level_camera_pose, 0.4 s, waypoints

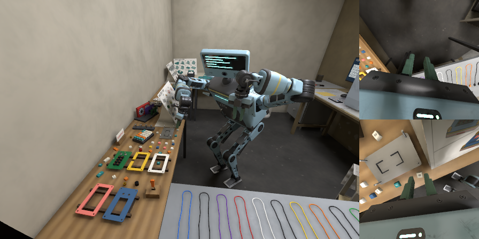R -16 600 1056, -24 97 10, 36 -1 93, 26. L 308 394 778, 1 100 1, 76 0 -65, 26. Base. Camera 645, 0 46 89, 100 1 0
R496650514476597510536499593026 L577598444501600501576500435026 B500500500

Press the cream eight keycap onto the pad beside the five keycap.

R495658515476597510538499593026
